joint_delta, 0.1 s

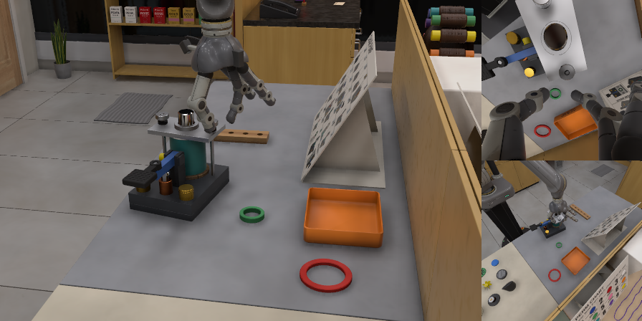R joints -17 36 7 90 -21 62 -45, 619 232 192, 1 2 -100, 59 80 2, 39, tips 0 -35 175, 30 122 159, 0 28 177, -30 121 160. Torso joints 854. Base. Camera 812 -893 625, -12 90 -42, 99 13 -2

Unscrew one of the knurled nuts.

R473479495516504505554507t500499500i500503498m500506501r500504496 B500500500
